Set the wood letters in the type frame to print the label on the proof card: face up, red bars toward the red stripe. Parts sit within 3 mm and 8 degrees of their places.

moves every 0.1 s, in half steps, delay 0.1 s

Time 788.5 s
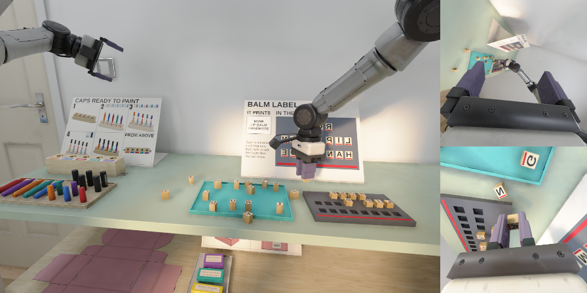C515 R567575420500600500485500599019e599468373 L413493466585542531540409512094e372486371

R562518420500534500500
R543518444500524500500
R528514466500516500500
R513508486
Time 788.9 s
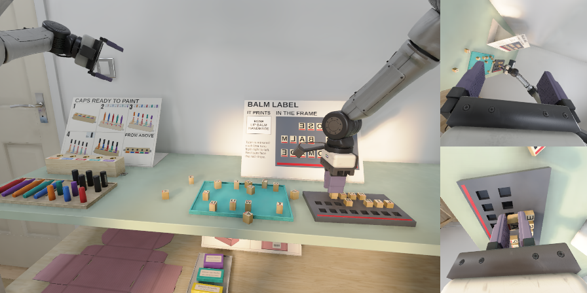C515 R578579405500600500507500600019e601466364 L413493466585542531540409512094e372486371

hold
hold
hold
R500510500
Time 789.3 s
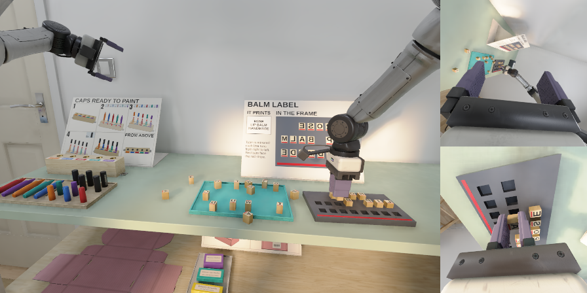C515 R579579404500600500509500600019e601466364 L413493466585542532540409512094e372486371

R500518500500502500500
R498522500
R500522500
R500520500
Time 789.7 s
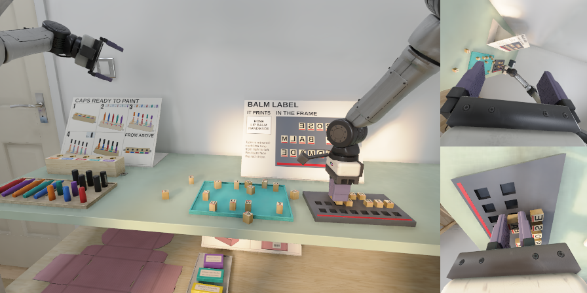C515 R579583404500600500509500600019e599469365 L413493466585542532540409512094e372486371

R500516500
R500510500
hold
hold
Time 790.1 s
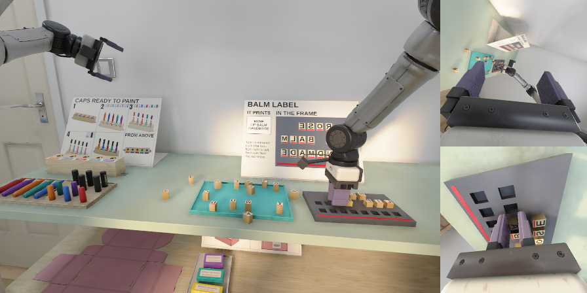C515 R579586404500600500509500600019e598470366 L413493466585542532540409512094e372486371

R500500500500500500510
hold
hold
hold
hold
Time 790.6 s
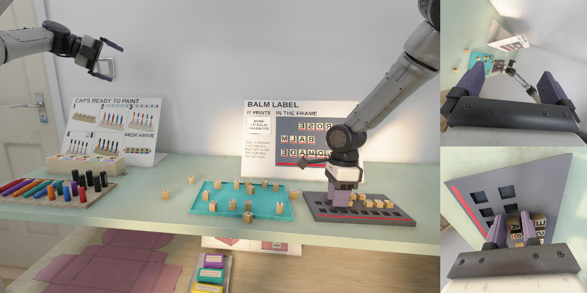C515 R579586404500600500509500600029e598470366 L413493466585542532540409512094e372486371

hold
R500478500
R498456500500500500503e523470492
R492460508
R478480518500502500500
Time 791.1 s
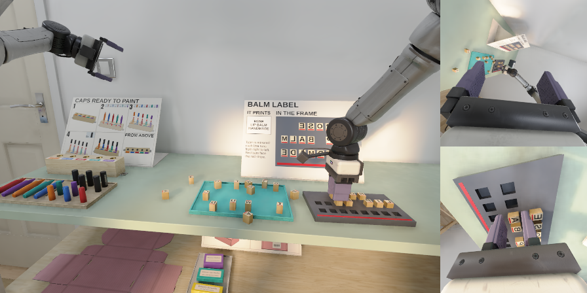C515 R578579405500600500509500600029e601466365 L414493466585542532540409512094e372487371

R451494533500506502500
R430498549500508502500
R411500562500510500500
R400500569500512500500
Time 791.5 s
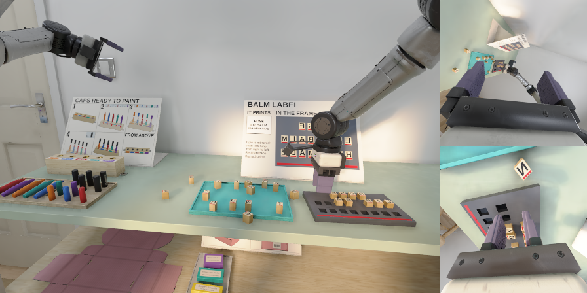C515 R565579414500600500515500599032e598472370 L413493466585542532540409512094e372487371

R393500573500512500500
R397500572500512500500
R406500567500512500500
R420500558500510500500
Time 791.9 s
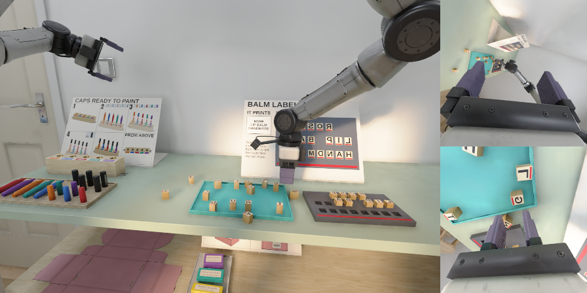C515 R544579429500600500523500597032e587482381 L413493466585542532540409512094e372487371

R442504541500506500500
R463508526500504500500e474514529
R486506510
R497502503
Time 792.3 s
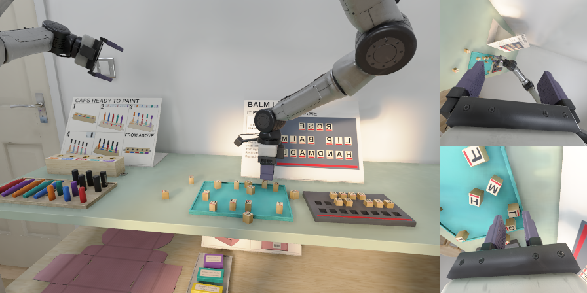C515 R535580435500600500527500596032e581486387 L413493466585542532540409512094e372487371

hold
hold
R500518500500504500500
R500532498500506500477
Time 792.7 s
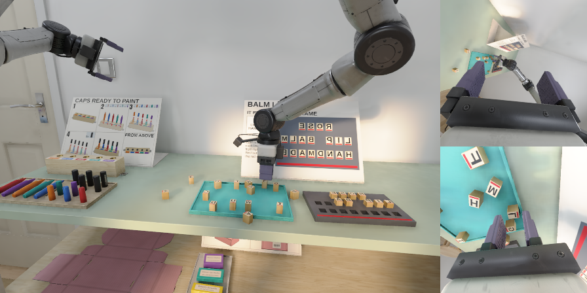C515 R536581435500600500528500596032e581486387 L413493466585542532540409512094e372487371

R500530498
R500516500
R502506501
hold
